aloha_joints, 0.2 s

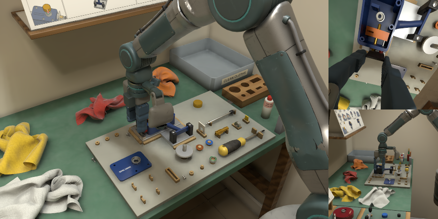R joints -1 34 98 1 48 -83, 596 12 81, 0 1 -100, -99 12 0, 43. Torso joints 113. Base. Camera 13 436 695, 59 -53 -60, -66 -75 0
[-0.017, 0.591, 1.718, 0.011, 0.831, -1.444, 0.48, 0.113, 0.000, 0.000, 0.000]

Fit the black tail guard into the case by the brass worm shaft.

[-0.022, 0.595, 1.717, -0.001, 0.830, -1.423, 0.46, 0.113, 0.000, 0.000, 0.000]
